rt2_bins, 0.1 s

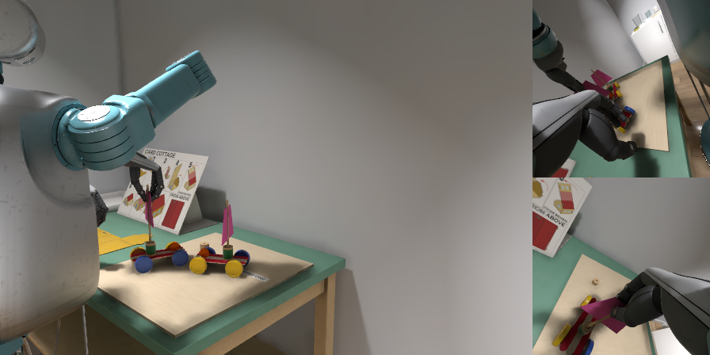R 416 -119 205, 2 -4 -100, 63 -78 5, 0, tips 16 39 124, 21 52 125, 4 53 125. L 334 21 143, -3 -11 -99, -19 98 -10, 39, tips 14 -20 124, 21 -73 125, 4 -73 125. Base. Camera -543 -697 462, 95 24 -18, 25 -97 0

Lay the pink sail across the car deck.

0 128 128 126 128 128 128 255 128 128 128 128 128 128 128 128 128 128 128 128 128 128 128 152 128 128 128 128 128 128 128 128 128 128 128 128
